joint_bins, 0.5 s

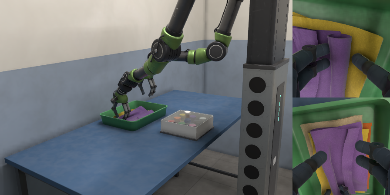R joints -15 10 81 -14 -54 -159, 581 -108 143, -1 -1 -100, -100 3 0, 40, tips 0 -29 146, 12 28 147, -12 28 147. L joints -17 25 41 -28 -29 -140, 625 86 39, 3 0 -100, 100 5 3, 29, tips 0 23 145, 12 -23 147, -12 -23 146. Torso joints 796. Base. Camera -417 1225 555, 58 -77 -26, -80 -59 -3

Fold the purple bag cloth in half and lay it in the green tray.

128 128 128 128 128 128 81 128 128 128 128 128 128 128 128 128 129 129 133 134 123 121 10 128 120 127 128 136 127 128 136 127 128 128 128 128
